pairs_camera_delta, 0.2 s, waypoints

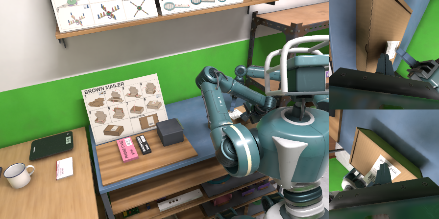R 366 -3 1338, -16 96 23, 32 -17 93, 0. L 405 33 1267, -22 26 94, -34 -92 17, 0. Base. Camera 1630, -8 -83 -54

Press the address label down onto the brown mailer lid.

R: position x=+0 y=+18 z=+10 rotation rx=+0.3 ry=-0.1 rz=+0.3 | L: position x=+0 y=+0 z=+0 | base forward=+0 left=+0 turn_left=+0.0
